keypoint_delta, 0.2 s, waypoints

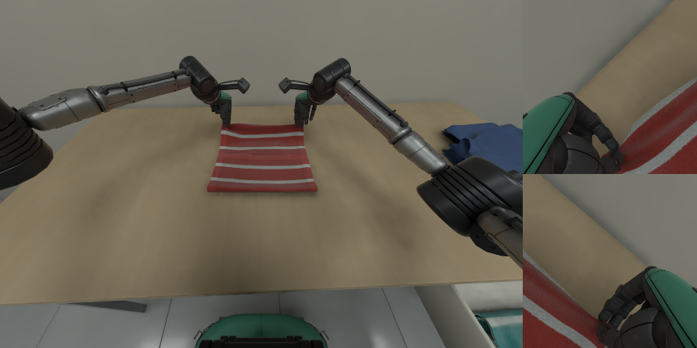R 133 342 540, -1 100 4, -9 -4 100, 1, tips 16 41 122, 20 57 125, 4 57 125, -12 52 122, -27 54 109. L -119 341 539, 0 100 3, -10 3 -99, 0, tips 16 -39 123, 16 -55 124, 7 -45 62, -10 -43 56, -22 -42 51. Base. Head 0 35. Camera 1197, 0 75 66, 100 0 0

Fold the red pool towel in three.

R500481489499499505500499496t500511496i500491497m500496499r500500500l500500500 L500482490499500501499500501t501487495i502512496m500500500r500500500l501501501
